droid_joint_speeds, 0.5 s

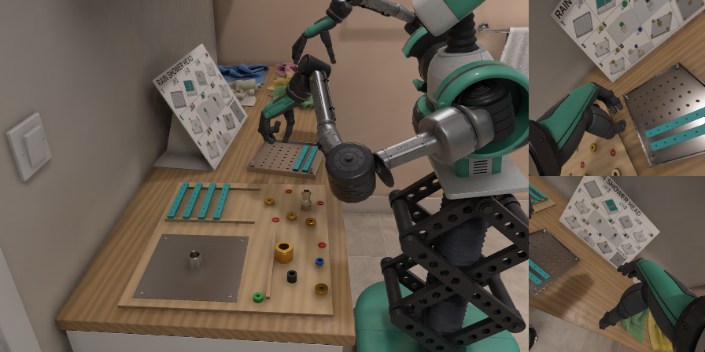R joints 75 99 -35 131 -88 80 -143, 400 -328 238, 0 0 -100, 100 0 0, 96, tips 15 -12 123, 21 106 124, 4 106 125, -13 107 122, -28 104 102. L joints 77 23 -63 111 43 -100 63, 491 -13 110, -5 0 -100, -99 13 5, 20, tips 15 -29 124, 24 -64 126, 6 -64 125, -10 -41 65, -21 -39 59. Torso joints 212. Base. Camera 398 1110 625, 10 -87 -49, -99 -10 -3

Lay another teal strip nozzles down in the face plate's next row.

[0.00, 0.00, 0.00, 0.00, 0.00, 0.00, 0.00, 0.00, 0.000, 0.000, 0.000, 0.000, 0.000, 0.000, 0.000, 0.000, 0.000, 0.000, 0.000, 0.000, 0.000, 0.000, 0.000, -0.03, 0.39, 0.21, -0.14, 0.05, 0.25, -0.34, 0.79, 0.000, 0.000, 0.000, 0.000, 0.000, 0.000, 0.000, 0.000, 0.000, 0.000, 0.000, 0.000, 0.000, 0.000, 0.000, 0.001, 0.000, 0.000, 0.000]
